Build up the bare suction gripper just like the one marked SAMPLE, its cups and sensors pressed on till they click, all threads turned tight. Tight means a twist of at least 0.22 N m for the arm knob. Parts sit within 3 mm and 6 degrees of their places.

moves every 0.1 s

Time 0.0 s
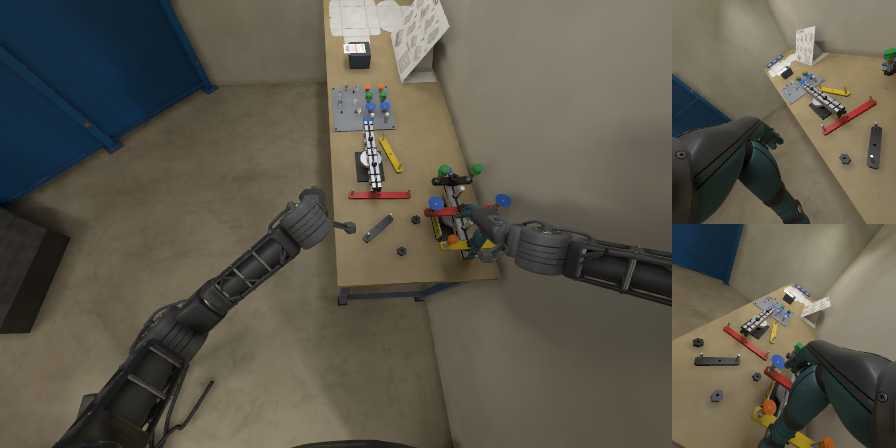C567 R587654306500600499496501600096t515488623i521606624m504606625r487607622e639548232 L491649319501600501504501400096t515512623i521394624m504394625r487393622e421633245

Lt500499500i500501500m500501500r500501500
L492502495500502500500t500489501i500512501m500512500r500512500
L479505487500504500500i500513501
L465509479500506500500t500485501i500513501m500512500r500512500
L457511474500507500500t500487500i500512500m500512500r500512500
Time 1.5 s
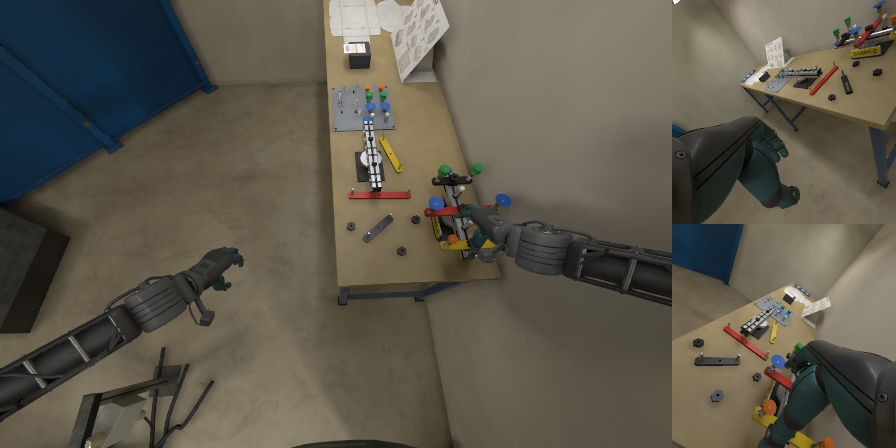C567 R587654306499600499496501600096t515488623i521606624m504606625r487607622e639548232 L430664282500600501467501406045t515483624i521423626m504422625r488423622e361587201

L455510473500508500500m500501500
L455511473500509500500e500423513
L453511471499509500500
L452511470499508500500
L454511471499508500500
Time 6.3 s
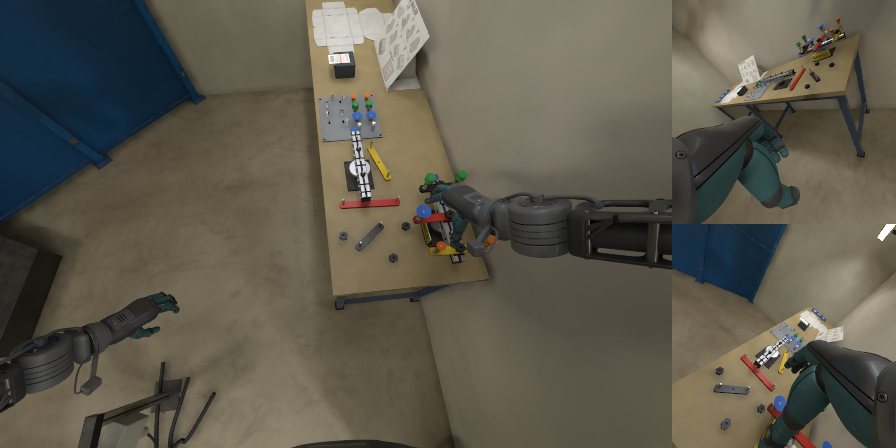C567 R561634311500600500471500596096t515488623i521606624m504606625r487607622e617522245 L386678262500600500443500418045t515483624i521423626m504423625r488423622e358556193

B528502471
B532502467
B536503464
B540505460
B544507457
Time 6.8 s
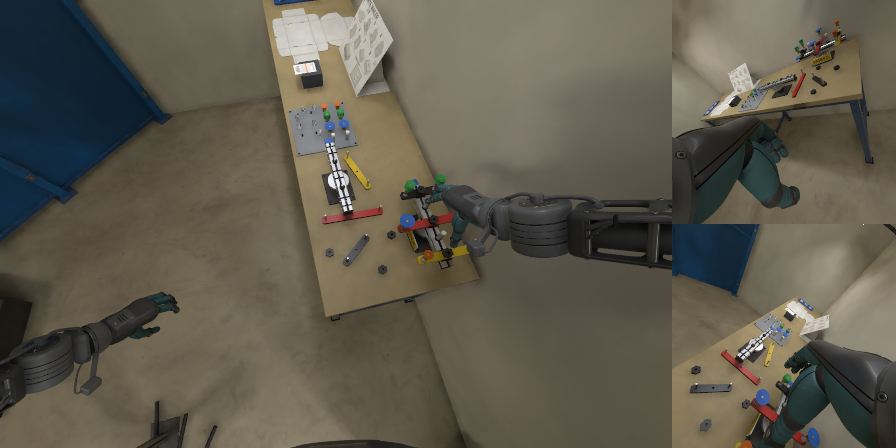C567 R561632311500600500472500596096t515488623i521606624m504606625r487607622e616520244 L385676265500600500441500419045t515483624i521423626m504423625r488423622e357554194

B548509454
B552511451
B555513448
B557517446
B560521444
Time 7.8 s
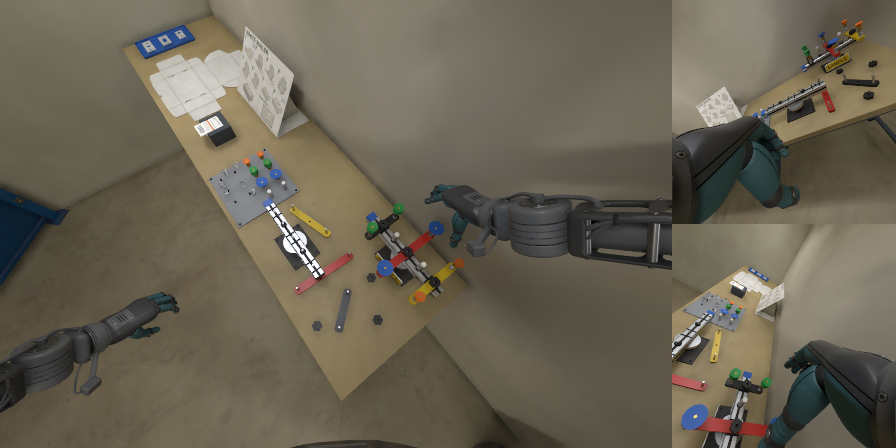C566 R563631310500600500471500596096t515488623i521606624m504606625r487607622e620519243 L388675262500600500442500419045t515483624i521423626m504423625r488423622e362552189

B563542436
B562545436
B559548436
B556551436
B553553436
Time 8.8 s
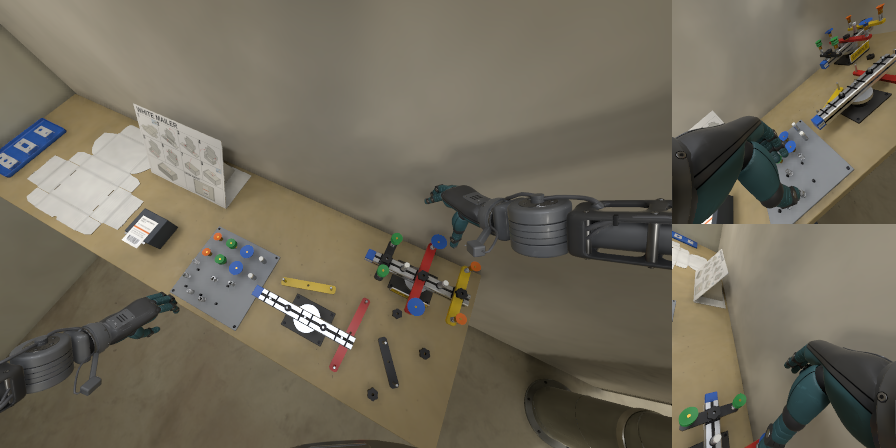C566 R562631308500600500470500596096t515488623i521606624m504606625r487607622e621519243 L387675259500600500443500418045t515483624i521423626m504423625r488423622e363552188

B530552445
B525550447
B522548450
B519545453
L501500502500500500500 B516542456
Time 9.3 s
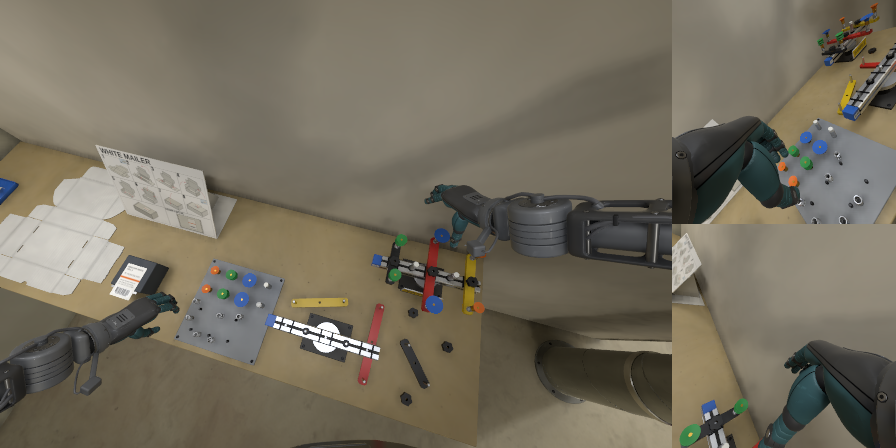C566 R563631310500600500470500595096t515488623i521606624m504606625r487607622e622518245 L389674259500600500443500418045t515483624i521423626m504423625r488423622e364552189

B513539459
B510535463
B508531466
B507528469
B505524473
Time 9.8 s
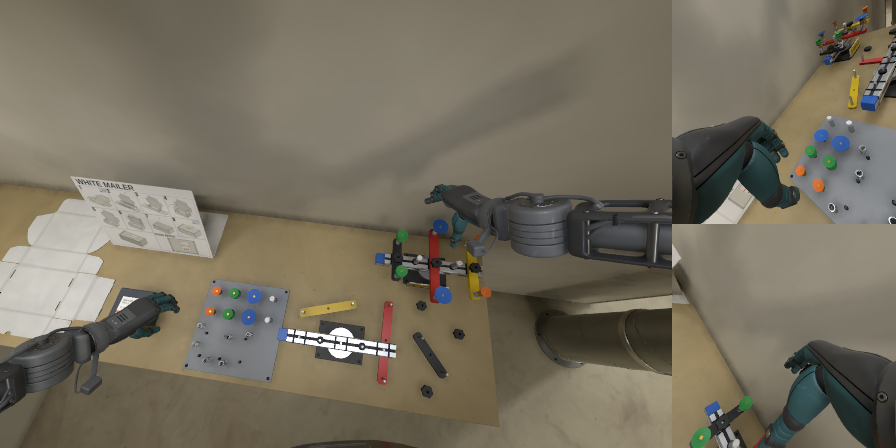C567 R563630308500600500469500595096t515488623i521606624m504606625r487607622e621517244 L389673257500600500444500417045t515483624i521423626m504423625r488423622e363551188

B504520478
B503516482
B502513485
B501509489
L500500500 B500506494
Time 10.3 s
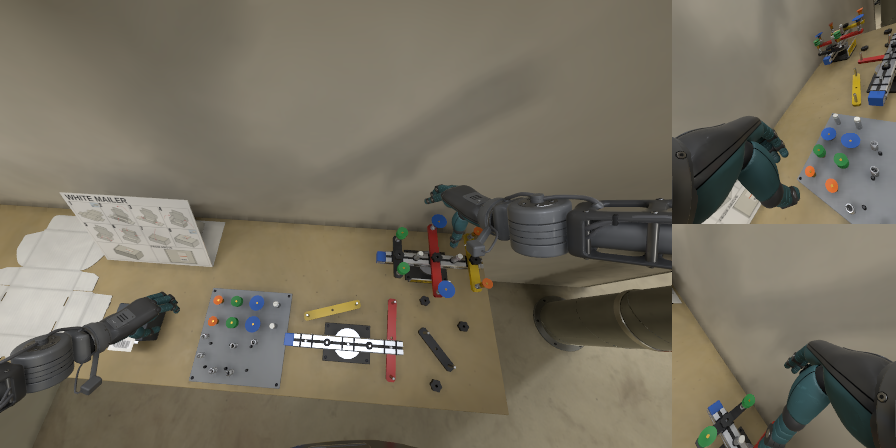C567 R563631307500600500471500596096t515488623i521606624m504606625r487607622e620519242 L389675259500600500443500418045t515483624i521423626m504423625r488423622e361552192

hold
hold
hold
hold
hold
hold
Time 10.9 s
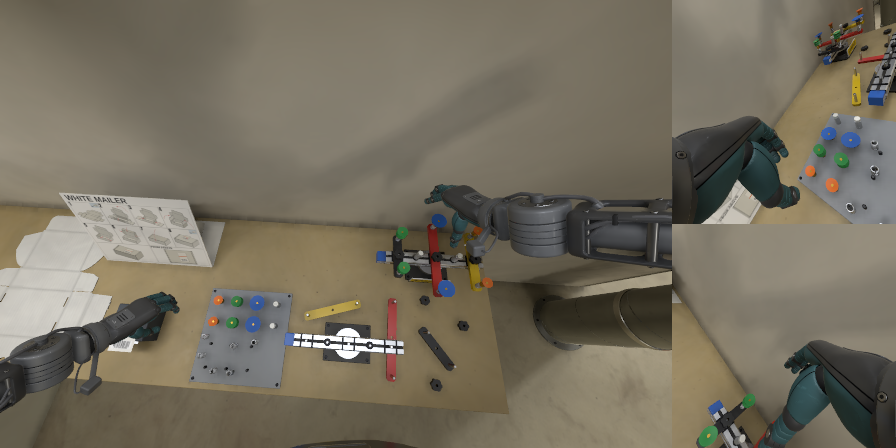C567 R563631308500600500470500596096t515488623i521606624m504606625r487607622e620519242 L389675258500600500443500418045t515483624i521423626m504423625r488423622e361552191

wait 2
R501501500500499499500
R503503500500498498500e504505500
R504504500500498497500e508509499
R505505500500497497500e509510499
R506506500501496496500e509511499
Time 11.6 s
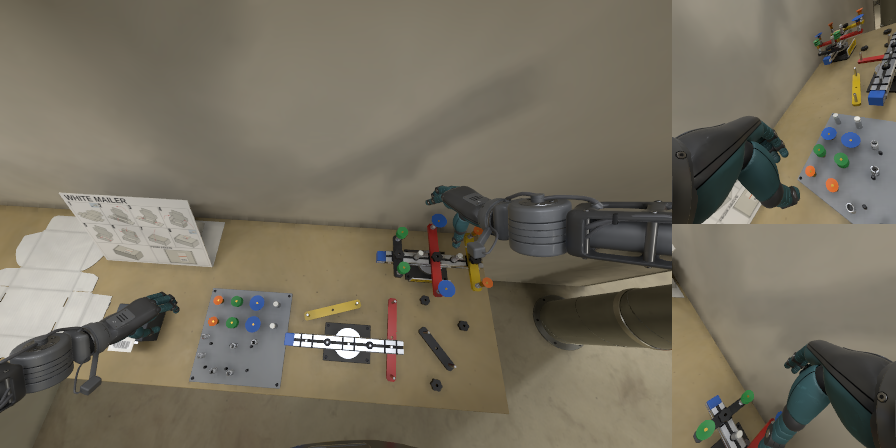C567 R565633308504600500467501594096t515488623i521606624m504606625r487607622e622521242 L389675258500600500443500418045t515483624i521423626m504423625r488423622e361552191

R508508499500495495500e511513499
R509509498500495494500e512515498
R511510498500494493500e513517497
R513513497499493493500e514520496
R514514495498492492500e515522495
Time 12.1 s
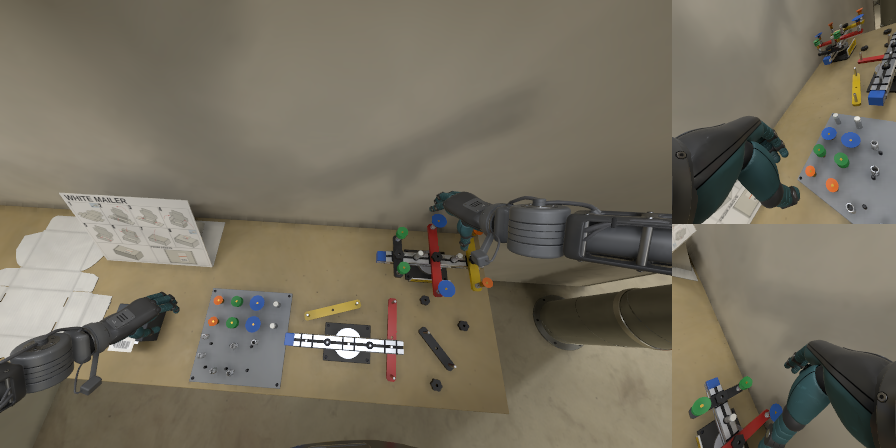C567 R570637307513599501459505591096t515488623i521606624m504606625r487607622e629530240 L389675258500600500443500418045t515483624i521423626m504423625r488423622e361552192

R514515494497492491500e515523495
R515516492496491491500e515525493
R516517490496490491500e516527490
R517519487495488491500e516528488
R518519486494487492500e515529486
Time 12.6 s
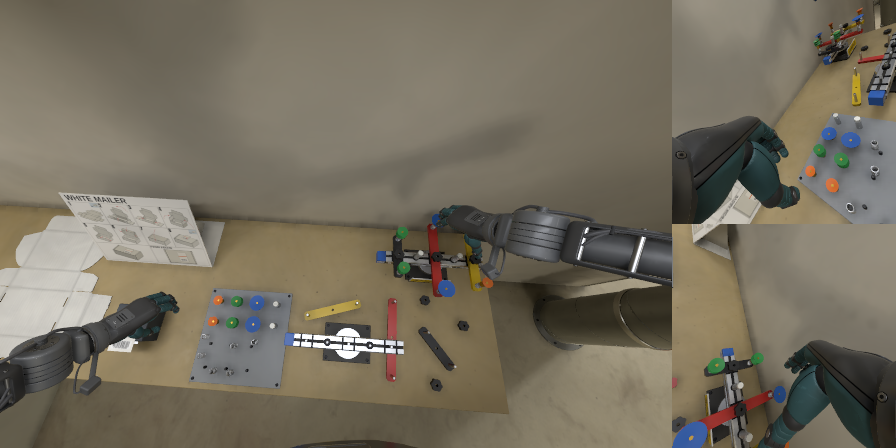C566 R577645303530595498443520580096t515488623i521606624m504606625r487607622e635542238 L387673259500600500443500418045t515483624i521423626m504423625r488423622e359551192

R518520484493487492500e513529486
R517521481492486492500e512530485
R516522478491484493500e511531483
R516521476490483495500e510532479
R515521475490482497500e508529478
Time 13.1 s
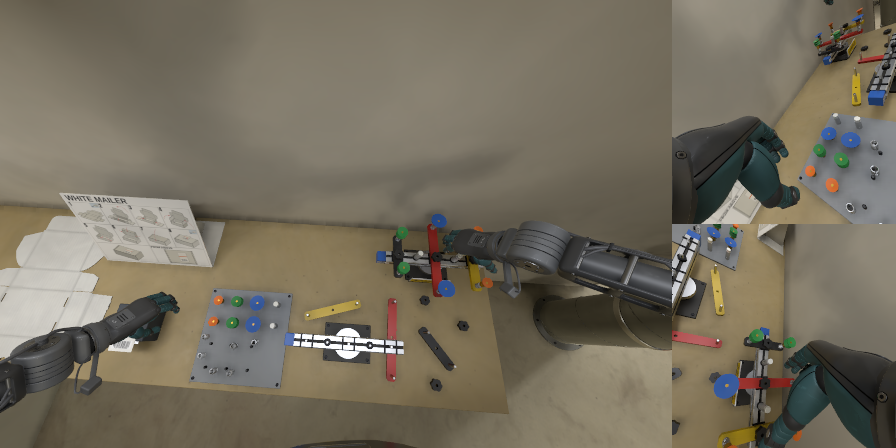C567 R589658290543590494428538558096t515488623i521606624m504606625r487607622e643560226 L389675258500600500443500418045t515483624i521423626m504423625r488423622e361553191

R513521473489482498500e507528478
R511520472490481499500e504528478
R509520471490480501500e503528476
R508519470490480503500e502525475
R506518469491481505500e500524473
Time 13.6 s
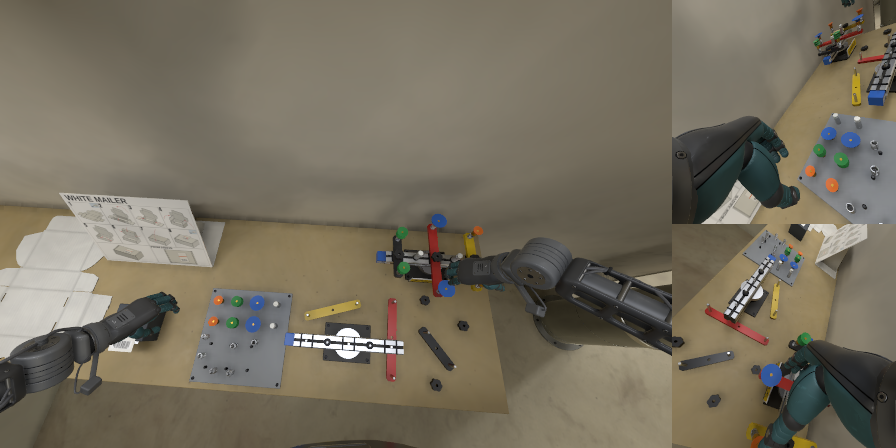C567 R594668275544589493413545522096t515488623i521606624m504606625r487607622e645575214 L389675258500600500443500418045t515483624i521423626m504423625r488423622e361552192

R505516469492481506500e498522474
R503515471493481507500e497520475
R501513472494482509500e495519477
R499512472495483510500e495516476
R498511473496484510500e494516476
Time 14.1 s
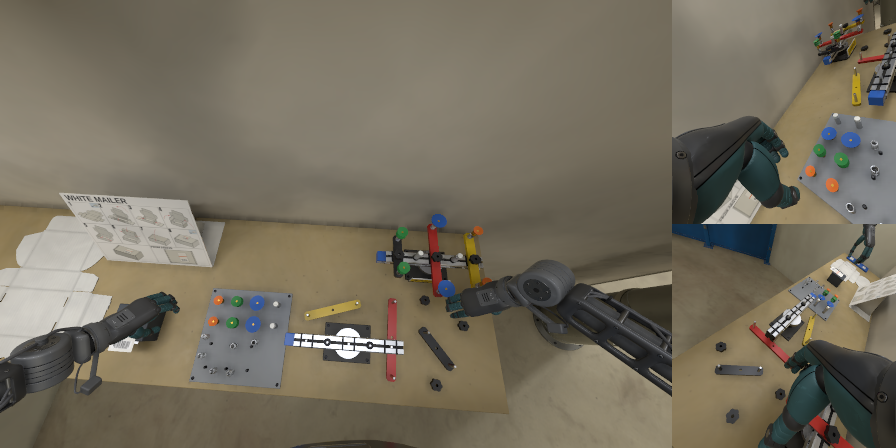C567 R595675261534594495406533490096t515488623i521606624m504606625r487607622e643586199 L389675258500600500443500418045t515483624i521423626m504423625r488423622e361552191

R497510475497485511500e493515478
R496508477498486511500e493513479
R496507479499488510500e493510481
R496506482499489510500e493510483
R496505484500491509500e494507485
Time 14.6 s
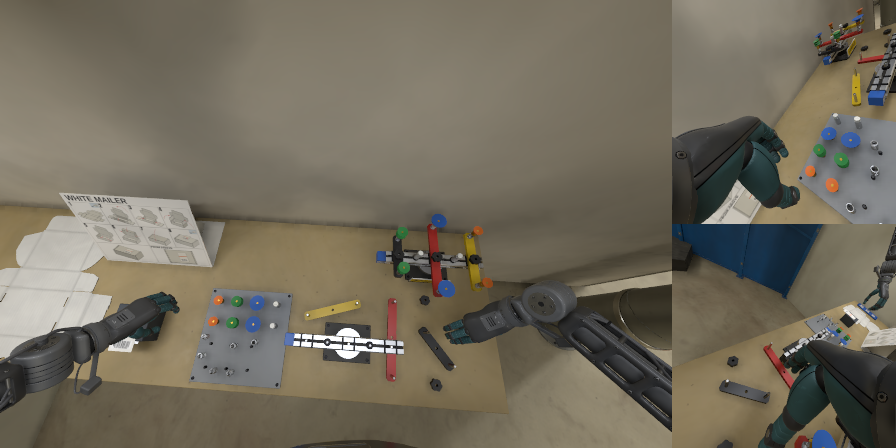C567 R592680248514599498408512463096t515488623i521606624m504606625r487607622e639593188 L389675258500600500443500418045t515483624i521423626m504423625r488423622e361552192

R496503486500492508500e494507486
R496502487500494507500
R497502491501495506500
R498502493501496505500
R499501495
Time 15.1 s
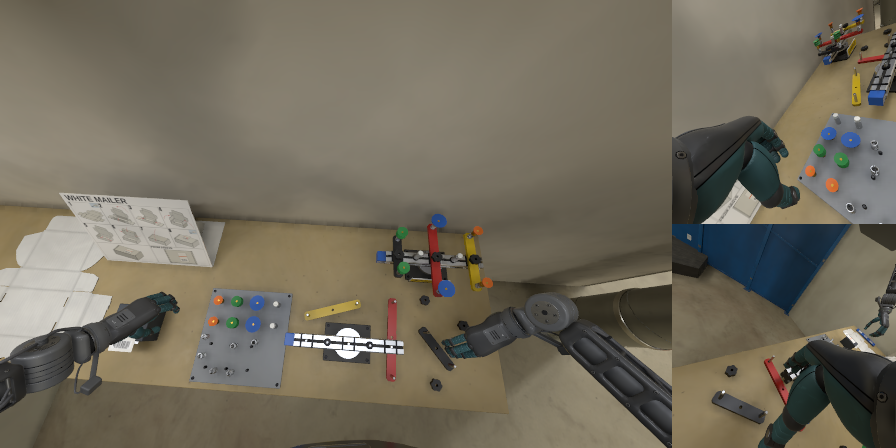C567 R590682242502600500412502453096t515488623i521606624m504606625r487607622e637595182 L389675258500600500443500418045t515483624i521423626m504423625r488423622e361552192

R499500498500499501500
hold
R500500500
hold
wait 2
Ri501500500r500495501
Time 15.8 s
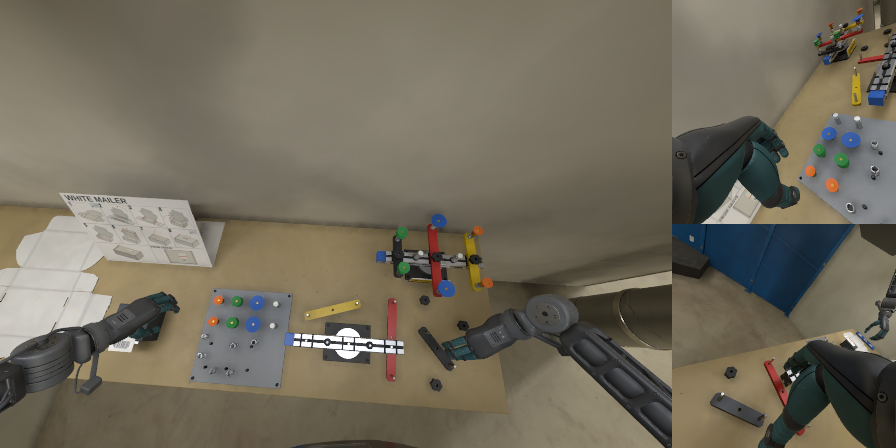C567 R589682241500600500412500452096t515488623i521606624m504606625r487607622e637595182 L389675258500600500443500418045t515483624i521423626m504423625r488423622e361552191

Rm501500500r500472499
Ri502500500m502500500r501440477
Rr502441452
Rr504465451
Rr502491467
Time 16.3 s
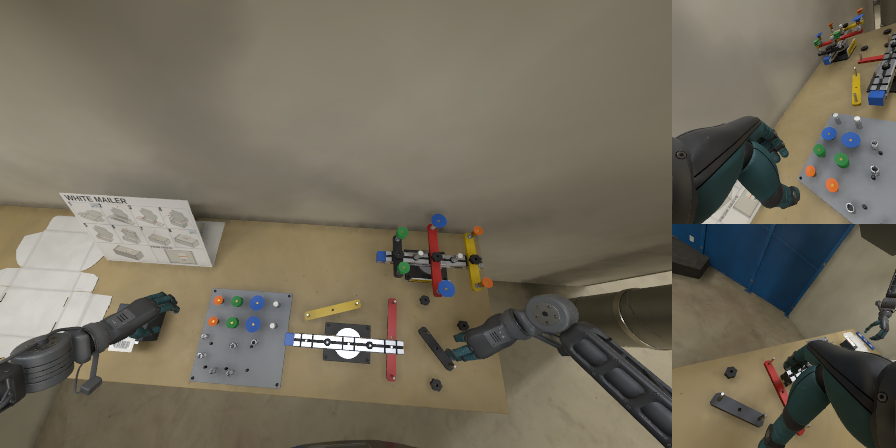C567 R589682241500600500412500452096t515488623i523606624m506606625r490540575e637595182 L389675258500600500443500418045t515483624i521423626m504423625r488423622e361552191

Rr500499487
Rr500500494
R500505499t500509501i501487501m500491500
R499515497500499500500t500512501i501485501m500488500
R498527496500498500500t500512501i500487500m500488500
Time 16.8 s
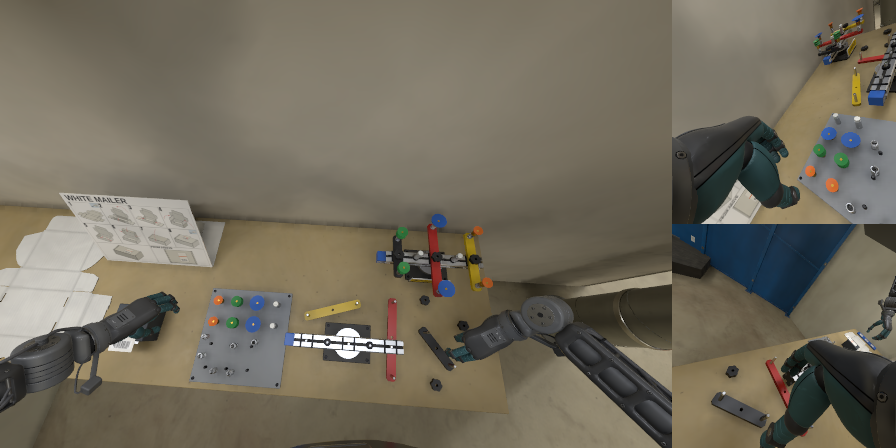C567 R589685241500600500413500451087t515495624i524594626m506599625r490540566e636596183 L389675258500600500443500418045t515483624i521423626m504423625r488423622e361552191

R497538494500497500500t500512500i500489500m500488500
R497544493500496500500t500513500i500488500m500488500e492523508
R497546492500496500500t500513500i500487500m500488500
R497545492500496500500t500512500i500495500m500488500
R497542493500497500500t500504500i500496500m500495500
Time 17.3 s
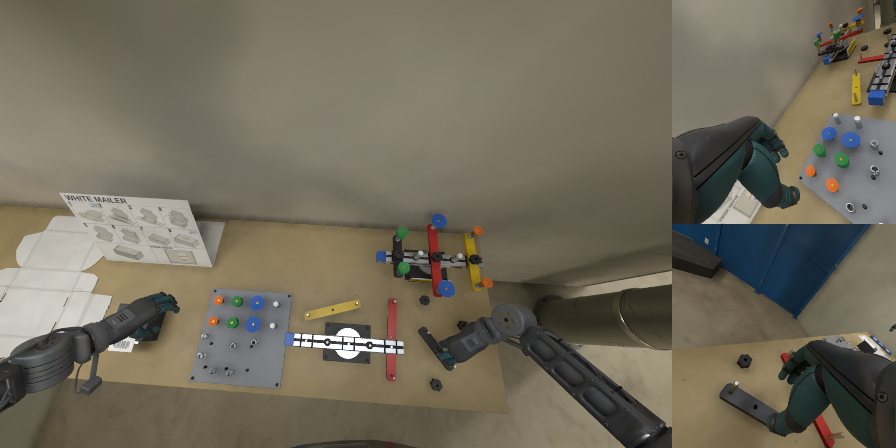C567 R587710236500600500416500445049t515515624i524578625m506579625r490540566e632608187 L389675258500600500443500418045t515483624i521423626m504423625r488423622e361552192

R498537494500497500500t500503500i500498500m501495500
R498528496t500499500i500499500m500499500
R500517498t501511498i499494499m500493498r500500498
R500508499t500503500i500498500m500498500r501500500
Rt501514498i499493499m500493498r500500498
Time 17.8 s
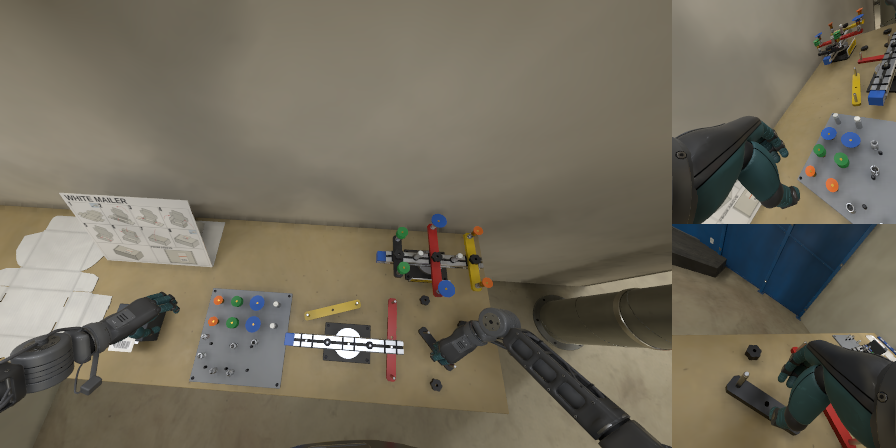C567 R587720235500600500418500443038t516521624i523573625m506574625r490540565e627616188 L389675258500600500443500418045t515483624i521423626m504423625r488423622e361552192

Rt499496501i500503501m500502501r500500501
hold
Rt499493501
hold
hold
R499511501
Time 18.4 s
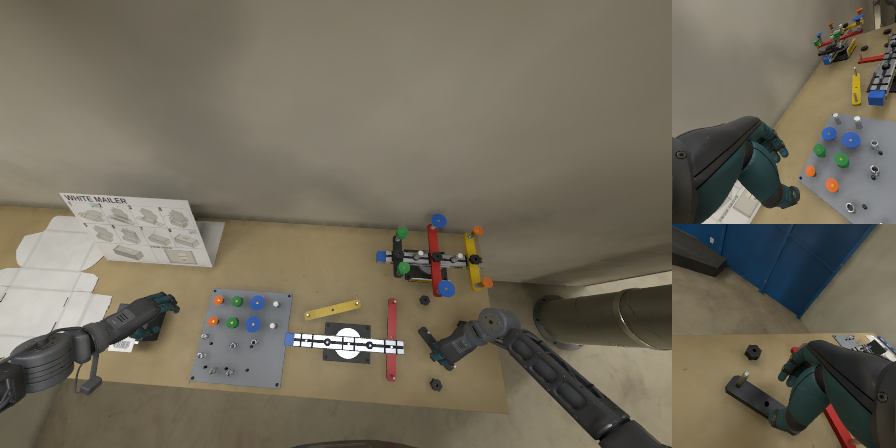C567 R587720235500600500418500443042t515518624i523576626m506575625r490540566e627616188 L389675258500600500443500418045t515483624i521423626m504423625r488423622e361552191

R498522502
R496527502
R498526501500501500500
R499520500
R500513500
